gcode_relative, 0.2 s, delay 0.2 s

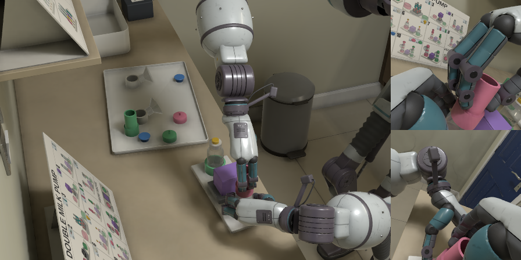R 720 159 146, -3 3 -100, 50 86 1, 27, tips 22 36 153, 33 81 154, 9 84 154. L 723 166 73, -29 -80 -53, -94 34 0, 41, tips 22 -28 153, 33 -89 155, 10 -89 154. Base. Camera 1371 1057 1213, -38 -67 -64, -87 50 -1

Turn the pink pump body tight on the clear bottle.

T1 G91 G1 X0.0 Y0.0 Z0.0 A-0.2 B0.1 C-0.2 S12.0
T1 M100 (thumb) 0.9 1.5 -1.0
T1 M100 (index) 0.2 -0.9 -0.4
T1 M100 (middle) 0.1 -0.9 -0.9
T2 G91 G1 X0.0 Y0.0 Z0.0 A0.0 B0.0 C0.0 S26.2
